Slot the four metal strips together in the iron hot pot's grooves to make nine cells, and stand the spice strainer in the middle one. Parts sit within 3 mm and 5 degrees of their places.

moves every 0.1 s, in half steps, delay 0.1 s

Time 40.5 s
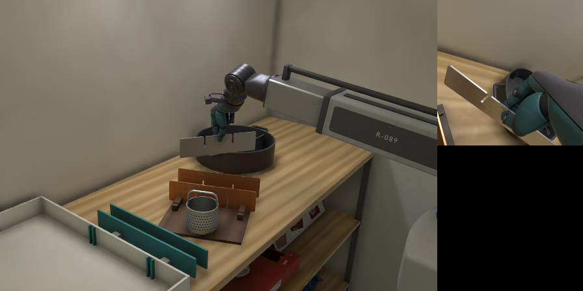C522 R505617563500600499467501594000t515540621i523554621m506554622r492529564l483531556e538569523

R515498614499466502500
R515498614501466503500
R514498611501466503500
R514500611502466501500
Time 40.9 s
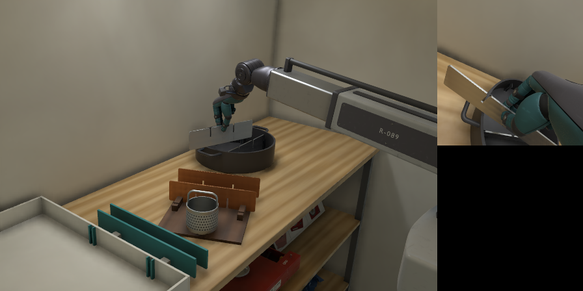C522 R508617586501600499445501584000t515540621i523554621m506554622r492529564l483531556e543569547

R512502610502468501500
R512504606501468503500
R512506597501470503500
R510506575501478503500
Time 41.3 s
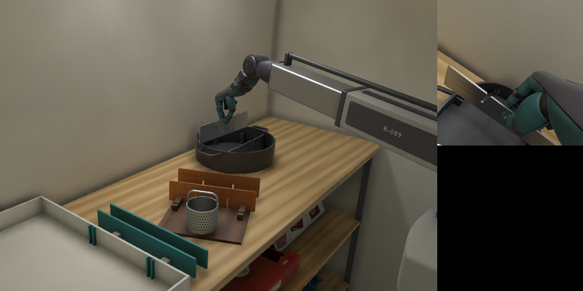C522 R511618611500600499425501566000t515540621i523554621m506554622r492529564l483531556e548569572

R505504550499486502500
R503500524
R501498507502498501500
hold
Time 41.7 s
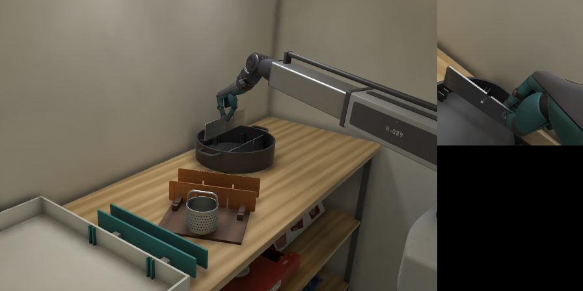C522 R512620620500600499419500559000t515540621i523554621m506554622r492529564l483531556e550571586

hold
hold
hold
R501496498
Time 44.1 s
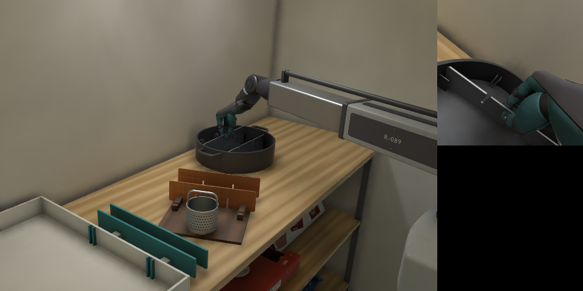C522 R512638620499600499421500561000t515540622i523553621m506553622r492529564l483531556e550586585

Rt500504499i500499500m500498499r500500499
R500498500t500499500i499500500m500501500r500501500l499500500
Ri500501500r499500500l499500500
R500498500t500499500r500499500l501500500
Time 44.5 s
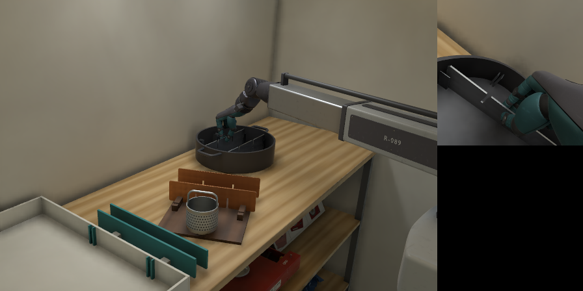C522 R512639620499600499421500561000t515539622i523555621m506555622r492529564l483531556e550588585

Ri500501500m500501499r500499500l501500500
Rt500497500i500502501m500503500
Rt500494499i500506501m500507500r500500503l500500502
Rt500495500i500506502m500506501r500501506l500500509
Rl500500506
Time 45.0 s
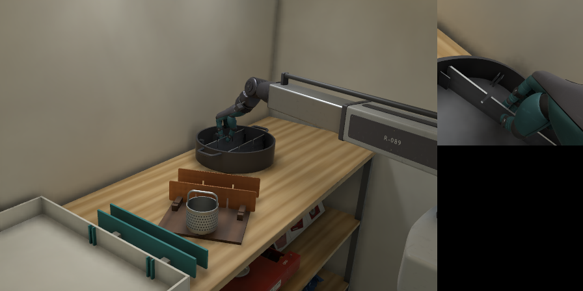C522 R512639620499600499421500561010t514534622i523559622m506560622r492528566l483531557e550588585

R500496500r499503506l500501509
R500482500r499502505l500501505
R500460500t501500500r499502504l500501504
R501434494500504500500r500500502l500501502
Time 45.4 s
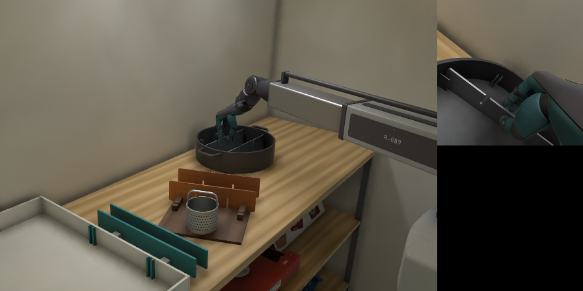C522 R512637619499600499421500561014t514532622i523562623m506562623r491531575l482531566e550587585

R500416482500508500500r500500502l500501502
R496426455500518500500l500501502
R494452429498528499500r500500501
R493478415501536498500l500500502
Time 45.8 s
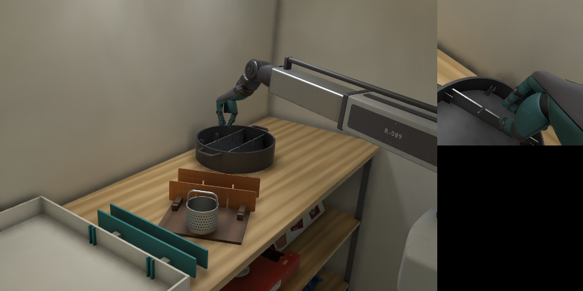C522 R511622613499600499427500568014t515532622i523562623m506562623r491531577l482532569e549574579

R493494410501538498500
R491502409500538500500
R493504410498536499500
R493504410499536497500
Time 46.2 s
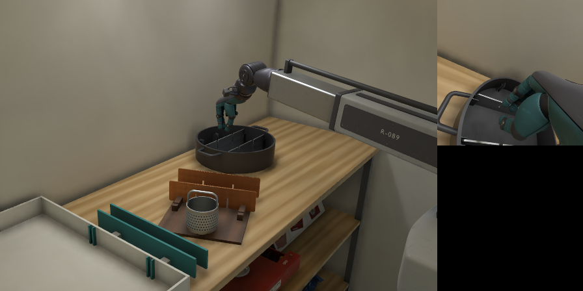C522 R510621594498600499448500585014t515532622i523562623m506562623r491531578l482532570e545572557

R492504412499536497500
R492504412501538498500
R493504410501538498500
R491504409498536499500
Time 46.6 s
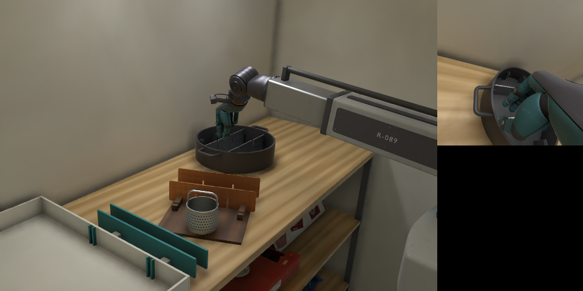C522 R509621576499600500472500596014t515532622i523562623m506562623r491531578l482532570e540573536

R491506409498536499500
R492506412498536499500
R492504412499536497500
R493504415497536496500
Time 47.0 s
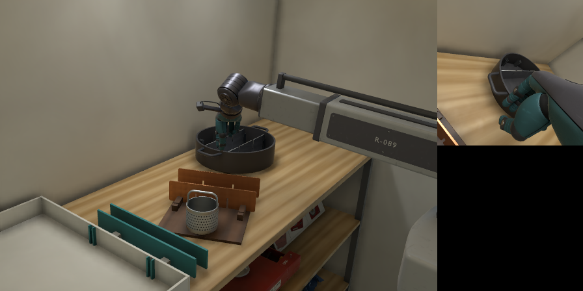C522 R507622557499600501498499600014t515532622i523562623m506562623r491531578l482532570e534573517

R493504422496534498500
R495504441498526499500
R496504460498516499500
R499502481496508498500
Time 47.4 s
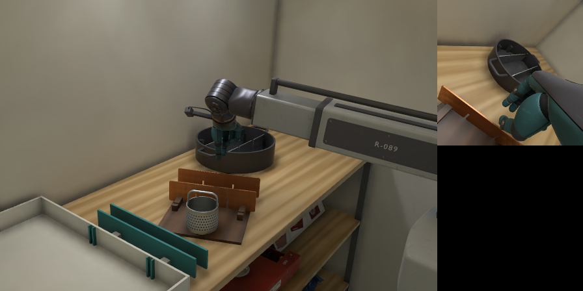C522 R506622542499600501520499598014t515532622i523562623m506562623r491531578l482532570e528574503

hold
R499500502498500499500
hold
hold
hold
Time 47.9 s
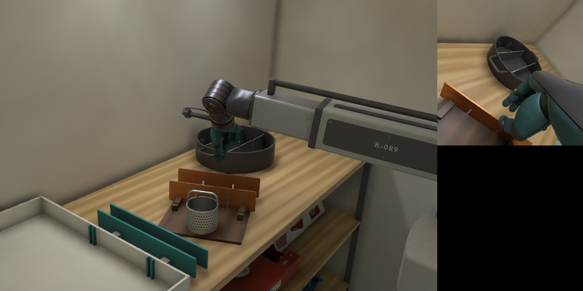C522 R506623540500600499522501598014t515532622i523562623m506562623r491531578l482532570e526574501

hold
R502502505
hold
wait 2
R500520504
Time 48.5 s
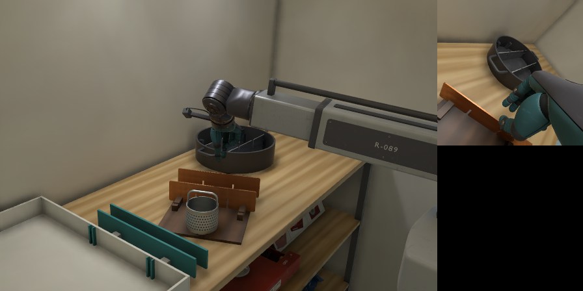C522 R506623540500600499522501598014t515532622i523562623m506562623r491531578l482532570e526574502

R499542506
R499562506502500501500
R500570504t500502500i501498500m500498500
R501560503t500505500i501495499m500495500
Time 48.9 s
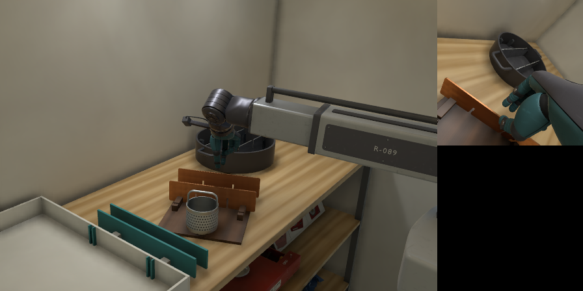C522 R506630541500600500522500598014t515532622i523562623m506562623r491531578l482532570e526580502

R501540503t500505500i500495499
R501518503t500505500i500495499m500495500
Rt500505500i500495499m500495500
Rt500504500i500495499m500495500
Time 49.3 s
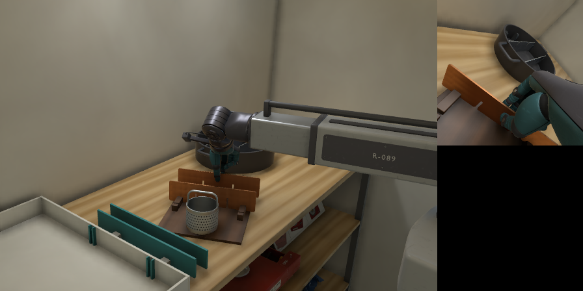C522 R506640541500600500522500598004t515538622i524557622m506557623r491531578l482532570e526588502

Rt500502499i499499500m500499500
Rt501509496i499497499m500497498r500499498l501500499
Rt502515493i498494498m499494496r500499496l501499496
Rt502517492i498492497m499492495l502499496
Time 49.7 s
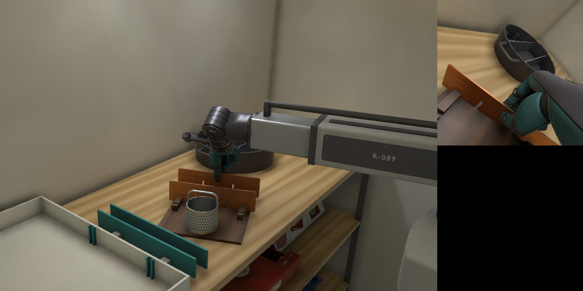C522 R506640541500600500522500598000t515539622i524554621m506554623r491531578l482532570e526588502

Rt502517492i498492497m499491495r500499496l502499496
Rr500499496l502500496
R502486501m500492496r500499496l501499496
R502470501r500499496l501499496
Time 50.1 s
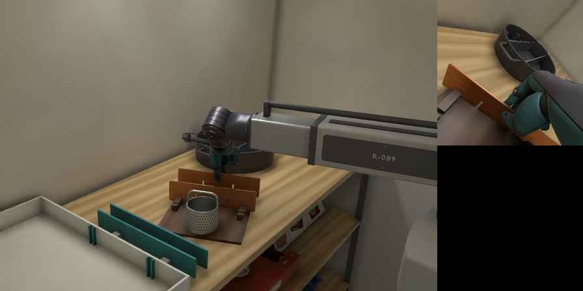C522 R506640541500600500522500598000t515541621i523554621m505554622r492530573l484531564e526588502

R501450503r500499496l500499496
R501434503
R501424503t502516493r500499496l500501498
R502426501r500500496
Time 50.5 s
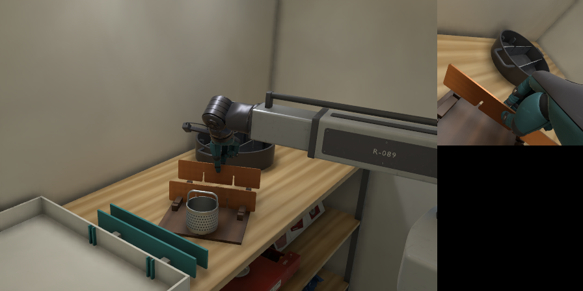C522 R506631541500600500522500598000t515541621i523554621m506554622r492529569l484530559e526581502

R499444502
R499462502r500500497l500500499
R501480503
hold
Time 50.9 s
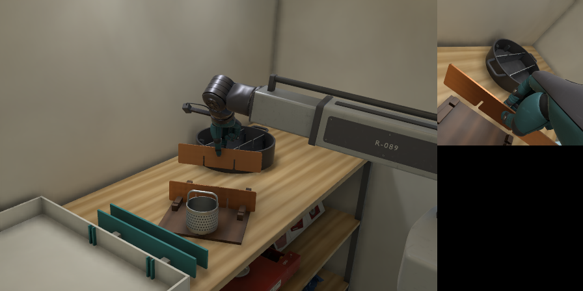C522 R506619541500600500522500598000t515541621i523554621m506554622r492529566l483531557e526571502

Rr500500497
hold
R500498504
R503498520500504500500
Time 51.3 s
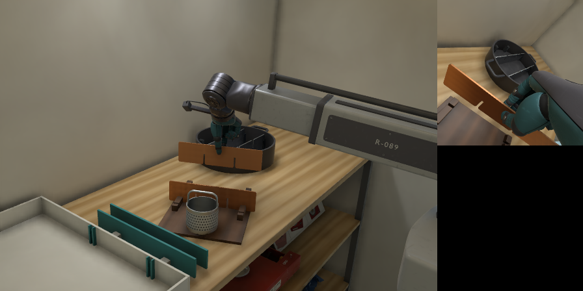C522 R506618541500600500522500598000t515541621i523554621m506554622r492528564l483531556e526570502

R506498539500508500500
R509500568500512500500
R512500590502516501500
R514500602502520501500
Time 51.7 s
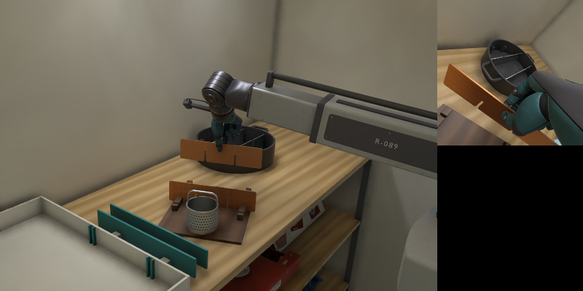C522 R506619547500600500525500597000t515541621i523554621m506554622r492528564l483531556e525570509

R516500608503522499500
R515500609503522499500
R516500608503520499500
R516500608502520501500
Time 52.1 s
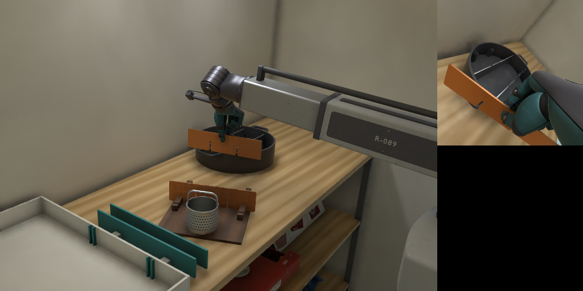C522 R509619571500600501541499591000t515541621i523554621m506554622r492528564l483531556e522571529

R516500608502522501500
R514500602503520499500
R513500595503518499500
R509498573503514499500
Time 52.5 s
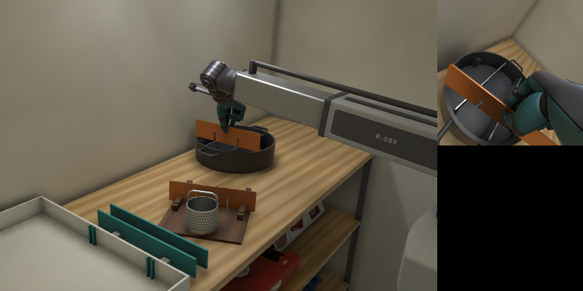C522 R512620593501600502554498584000t515541621i523554621m506554622r492528564l483531556e519572550

R506498548502510501500
R504496522
hold
hold
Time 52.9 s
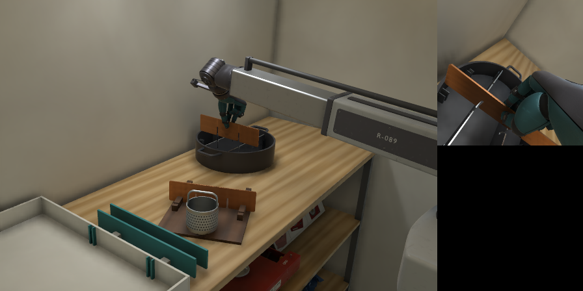C522 R514620604501600502560498580000t515541621i523554621m506554622r492528564l483531556e518572561

R500498500
hold
hold
hold
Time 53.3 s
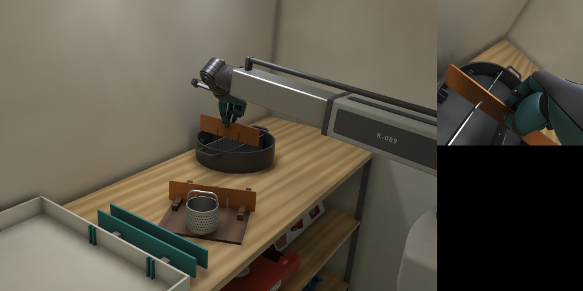C522 R514620604500600503560498580000t515540622i523554621m506554622r492528564l483531556e518572561

R501496498
hold
hold
hold
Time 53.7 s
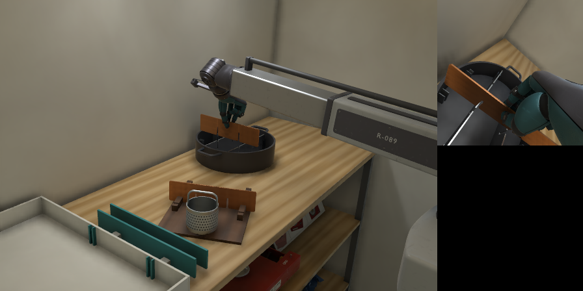C522 R514620604500600503560498580000t515540622i523554621m506554622r492528564l483531556e518572561

R502510501499500502500t501516493
R504522502496498503500
R504536502
R503542499
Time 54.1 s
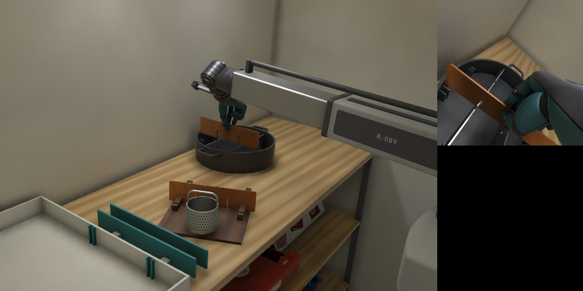C522 R514624604499600501559499580000t515540622i523554621m506554622r492528564l483531556e519574561

R502538501
R502526501
R502514501
hold
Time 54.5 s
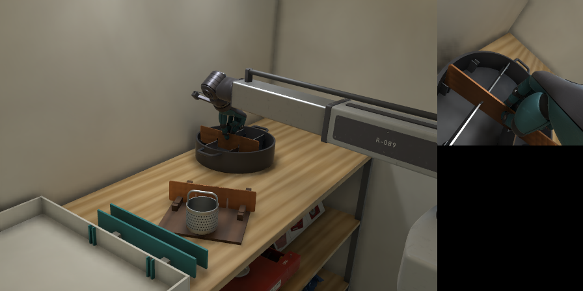C522 R514631604499600501559499581000t515540622i523554621m506554622r492528564l483531556e519581561

hold
hold
hold
R500506500
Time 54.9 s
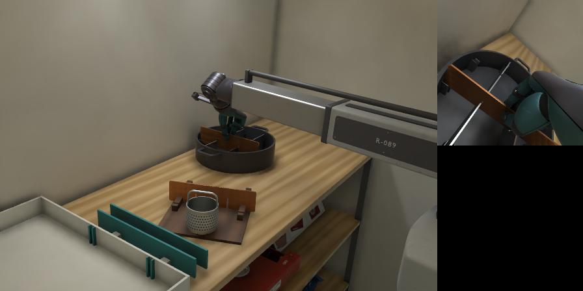C522 R514632604499600501559499580000t515540622i523554621m506554622r492528564l483531556e519581561

R500518500499502502500
R502530501
R502536501
R500530500
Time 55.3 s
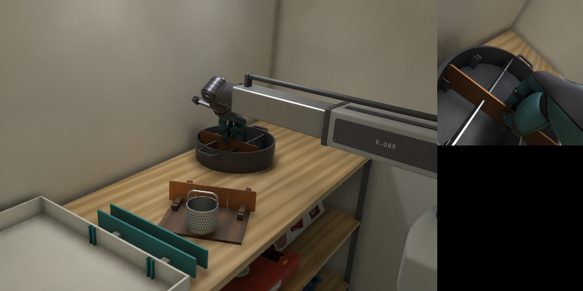C522 R514637604499600501560500580000t515540622i523554621m506554622r492528564l483531556e519585561

R500520500t500512495i499494498m499494497
Rt500504498i500498499m500498499r500500499
R502498501t500499500i500501500m500501500r500500501
Rr499500500
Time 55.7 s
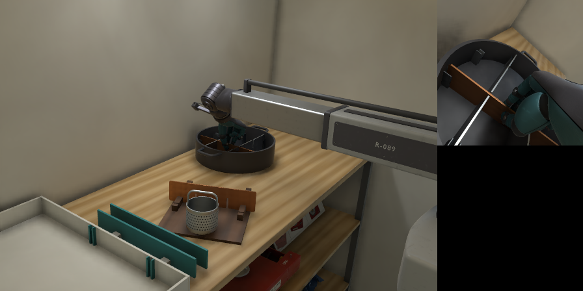C522 R514640604499600501560500580000t515540622i524554621m506554622r492528564l483531556e519589561

Rm500501500r500500499
Rt500499500i500501501m500501500r500500499
Rt500497500i500503501m500503500
Rt500494500i500506501m500506500r500500503l500500503
Rr500500505l500500508
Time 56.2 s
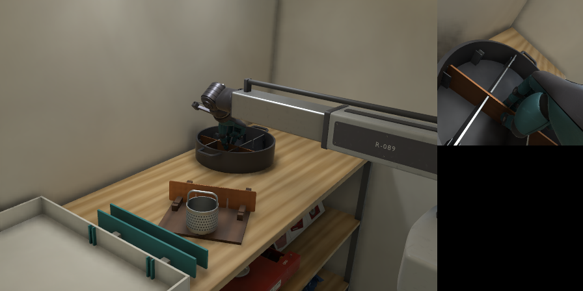C522 R514640604499600501560500580003t515538622i524556621m506556623r492528565l483531556e519588561

Rm500504500r500502508l500500506
R500496500i500502500r500501506l499501509
R500480500
R500460500r499501503l500501503
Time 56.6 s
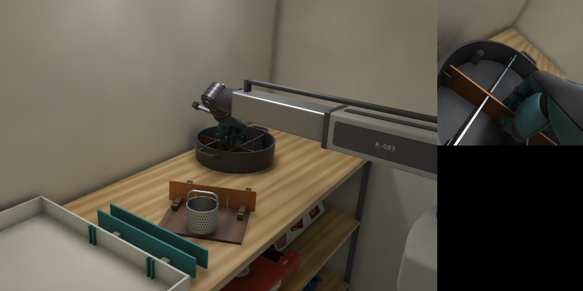C522 R514640604499600501560500580014t515533622i524562623m506562623r492529573l483531564e519588561

R500432496r499501502l500501502
R498414486500498500500r500501502l500501502
R493422453500492500500r500501502
R487446421498488499500r500501502l500501502
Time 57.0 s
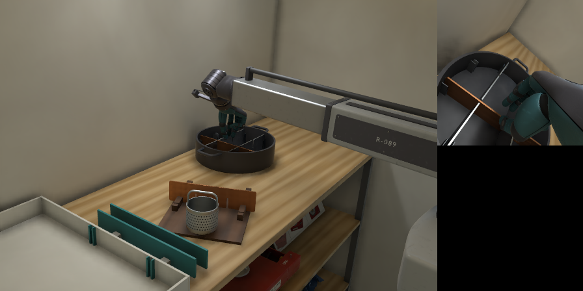C522 R514627602498600501560500580015t515532622i524562623m506562623r491530576l482532568e519577560

R485476400498486499500
R483496394498484499500
R482504391500484500500l501500501
R482504391498484499500
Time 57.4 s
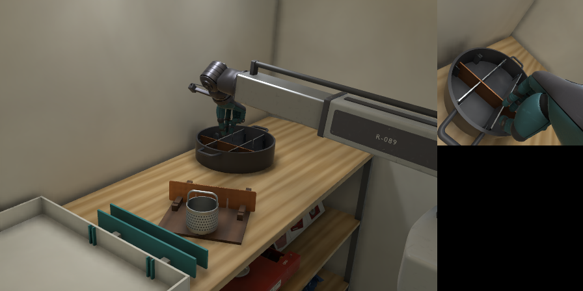C522 R511620583499600500551500586015t515532622i524562623m506562623r491531578l482533570e520571541

R482504391498484499500
R483504394498484499500l500500501
R484504392498484499500
R484504392498484499500
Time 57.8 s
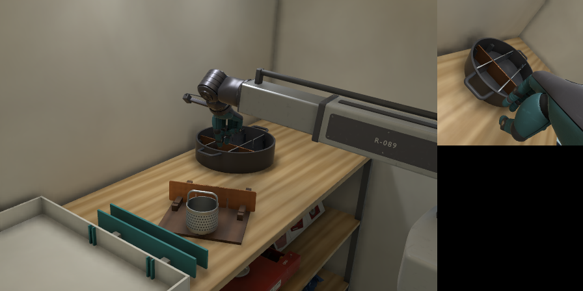C522 R507621560499600501541500591015t515532622i524562623m506562623r491531579l482532570e521572520

R482504393498484499500
R482504393498484499500
R484504397498484499500
R487504405497486501500
